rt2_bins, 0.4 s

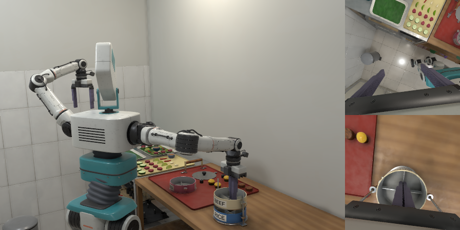R 192 -610 913, -1 0 -100, -50 -86 0, 2. L 299 395 1286, 0 0 -100, 0 -100 0, 128. Base. Camera -1226 -1109 1568, 86 49 -17, 49 -87 -3

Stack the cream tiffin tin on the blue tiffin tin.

0 128 128 114 128 128 128 255 128 128 128 128 128 128 0 128 128 128
